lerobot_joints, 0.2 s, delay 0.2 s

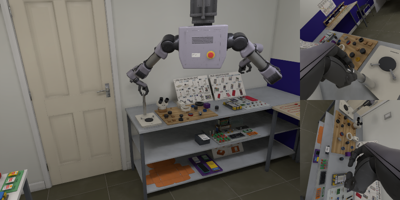R joints 11 44 126 66 -95 -60, 458 -352 1213, 34 -25 -91, 11 97 -22, 4, tips 15 33 108, 22 60 109, 5 44 74, -11 40 66, -27 38 59. L joints 22 43 57 76 -96 -103, 417 530 1012, 0 -2 -100, -14 99 -2, 15, tips 17 -32 123, 22 -61 125, 5 -63 125, -12 -43 56, -28 -40 51. Torso joints 762. Base. Camera -1480 -14 1639, 92 23 -33, 23 -97 -5
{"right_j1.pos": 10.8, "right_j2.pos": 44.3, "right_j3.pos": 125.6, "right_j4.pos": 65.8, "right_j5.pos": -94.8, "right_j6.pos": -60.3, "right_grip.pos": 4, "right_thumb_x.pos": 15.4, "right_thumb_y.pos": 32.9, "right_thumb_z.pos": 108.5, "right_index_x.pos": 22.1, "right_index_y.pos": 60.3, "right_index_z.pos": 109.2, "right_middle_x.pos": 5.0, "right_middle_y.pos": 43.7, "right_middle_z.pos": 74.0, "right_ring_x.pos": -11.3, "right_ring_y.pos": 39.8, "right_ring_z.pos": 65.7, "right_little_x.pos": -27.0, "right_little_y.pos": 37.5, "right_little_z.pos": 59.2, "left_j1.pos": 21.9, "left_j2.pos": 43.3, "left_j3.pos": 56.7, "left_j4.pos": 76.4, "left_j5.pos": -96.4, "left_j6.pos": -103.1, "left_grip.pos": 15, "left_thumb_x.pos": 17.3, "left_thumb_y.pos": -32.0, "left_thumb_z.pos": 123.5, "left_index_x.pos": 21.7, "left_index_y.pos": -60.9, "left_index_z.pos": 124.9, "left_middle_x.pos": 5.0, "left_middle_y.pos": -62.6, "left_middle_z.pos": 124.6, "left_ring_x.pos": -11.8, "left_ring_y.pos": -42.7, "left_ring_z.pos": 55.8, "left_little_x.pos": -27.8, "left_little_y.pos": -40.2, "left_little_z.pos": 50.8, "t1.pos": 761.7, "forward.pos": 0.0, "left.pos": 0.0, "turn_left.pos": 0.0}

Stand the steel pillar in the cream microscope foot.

{"right_j1.pos": 10.8, "right_j2.pos": 44.4, "right_j3.pos": 125.6, "right_j4.pos": 65.9, "right_j5.pos": -94.8, "right_j6.pos": -60.2, "right_grip.pos": 4, "right_thumb_x.pos": 15.1, "right_thumb_y.pos": 32.3, "right_thumb_z.pos": 108.5, "right_index_x.pos": 22.3, "right_index_y.pos": 60.8, "right_index_z.pos": 109.1, "right_middle_x.pos": 5.0, "right_middle_y.pos": 43.8, "right_middle_z.pos": 73.7, "right_ring_x.pos": -11.5, "right_ring_y.pos": 40.0, "right_ring_z.pos": 65.2, "right_little_x.pos": -27.0, "right_little_y.pos": 37.7, "right_little_z.pos": 58.5, "left_j1.pos": 17.7, "left_j2.pos": 44.7, "left_j3.pos": 60.9, "left_j4.pos": 79.2, "left_j5.pos": -91.1, "left_j6.pos": -96.7, "left_grip.pos": 18, "left_thumb_x.pos": 17.2, "left_thumb_y.pos": -30.9, "left_thumb_z.pos": 123.5, "left_index_x.pos": 21.7, "left_index_y.pos": -61.9, "left_index_z.pos": 124.9, "left_middle_x.pos": 5.0, "left_middle_y.pos": -63.3, "left_middle_z.pos": 125.1, "left_ring_x.pos": -11.6, "left_ring_y.pos": -42.8, "left_ring_z.pos": 55.8, "left_little_x.pos": -27.3, "left_little_y.pos": -39.5, "left_little_z.pos": 51.3, "t1.pos": 761.3, "forward.pos": 0.1, "left.pos": 0.1, "turn_left.pos": 0.0}
